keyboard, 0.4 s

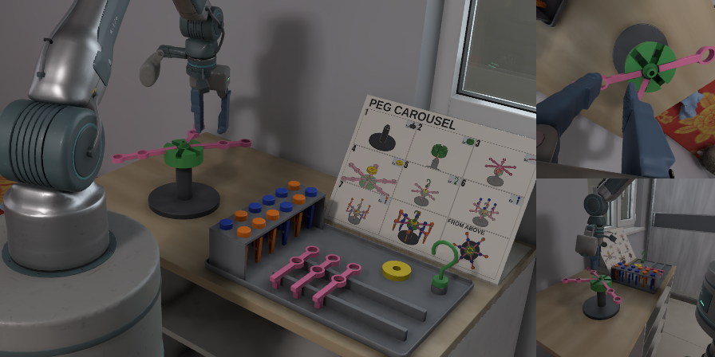R -129 649 1598, 0 100 8, -98 -2 18, 38. Base. Camera 835, 2 44 90, 100 -3 0

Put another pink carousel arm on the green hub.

> d69 f8 s99 k1 e3
